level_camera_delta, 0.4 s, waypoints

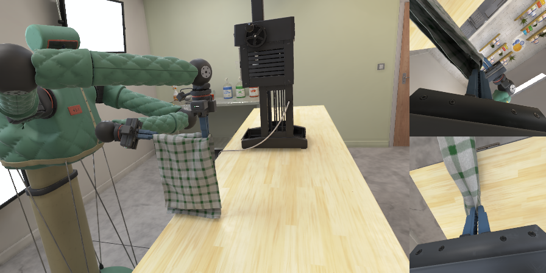R -21 237 916, 1 100 0, 30 0 95, 4. L -212 240 979, 95 9 -30, 25 -81 53, 3. Camera 1499, -3 26 97, 99 10 0

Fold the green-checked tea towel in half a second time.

R501500501500500500499 L500500501500500500497
